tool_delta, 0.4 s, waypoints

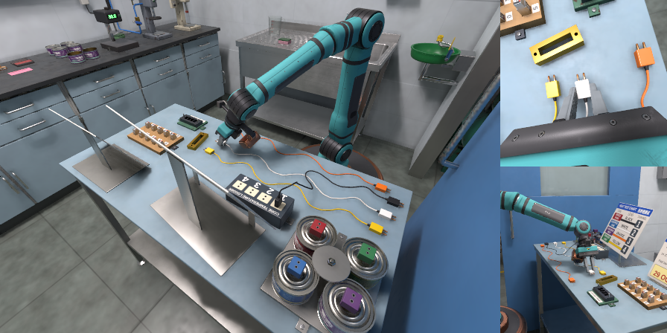R -123 556 772, -41 87 28, 57 0 82, 24. Base. Camera 584, -1 67 74, 100 2 0

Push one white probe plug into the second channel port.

R481456367500456500476 B500500500
